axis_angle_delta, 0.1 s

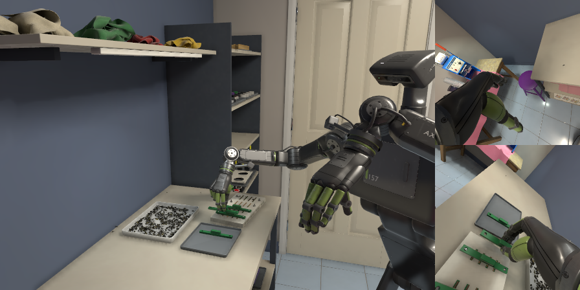R 341 -553 78, 1 1 -100, 81 59 1, 7, tips 15 36 124, 24 58 125, 7 58 126, -10 42 56, -22 42 51. L 488 133 362, 0 0 -100, -100 0 0, 96, tips 15 12 123, 21 -106 124, 4 -106 125, -13 -107 122, -28 -104 102. Base. Camera 970 567 662, -46 -85 -24, -88 48 -1

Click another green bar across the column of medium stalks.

right position: -4.5 -2.8 -0.1; rotation: 0.25 0.04 -0.97 0.4; gripper: 0.0; thumb: 0.1 1.4 -0.4; index: -0.1 -0.8 -0.2; middle: -0.1 -0.7 -0.4; ring: 0.0 0.0 0.0; little: 0.0 0.0 0.0
left rotation: 0.54 -0.82 0.17 0.1
base: 0.0 0.0 0.0
